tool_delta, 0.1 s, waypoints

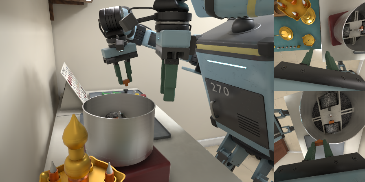R -39 159 680, 19 98 8, -90 21 -39, 25. L 65 114 386, 0 100 0, 0 0 100, 40. Base. Camera 1261, 1 28 96, 100 -2 0

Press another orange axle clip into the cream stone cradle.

R574540513502500498475 L500501500500500499500 B500501500
